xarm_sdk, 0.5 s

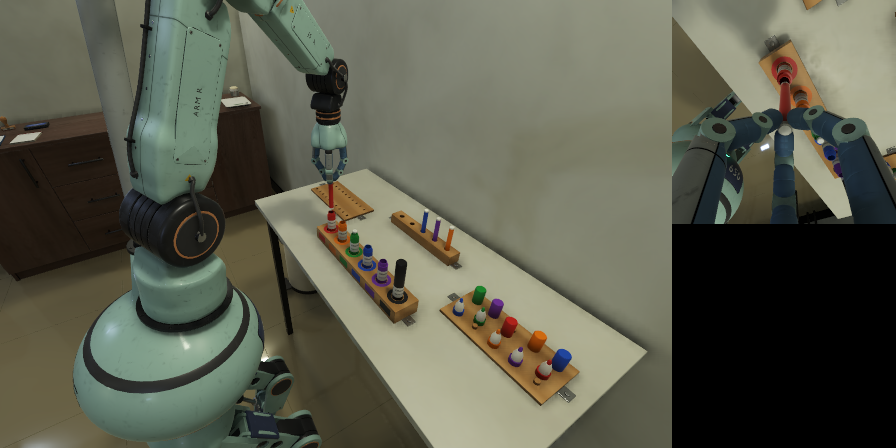R 352 183 213, -1 1 -100, 50 -87 -1, 7, tips 0 -10 146, 10 6 146, -11 6 146. Base. Camera -7 -508 609, 39 72 -58, 87 -49 -2
arm.set_servo_cartesian([352.4, 182.9, 213.3, -179.5, 0.1, 30.0])
arm.set_gripper_position(41)
arm.move_thumb(0.0, -10.1, 146.0)
arm.move_index(10.1, 6.0, 146.0)
arm.move_middle(-10.8, 6.4, 145.8)
base.move(0.0, 0.0, 0.0)

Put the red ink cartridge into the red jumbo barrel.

arm.set_servo_cartesian([351.9, 185.0, 194.2, -179.5, 0.2, 30.0])
arm.set_gripper_position(0)
arm.move_thumb(0.0, 1.6, 140.0)
arm.move_index(-4.7, -2.4, 136.6)
arm.move_middle(4.1, -2.0, 136.7)
base.move(0.0, 0.2, 0.0)
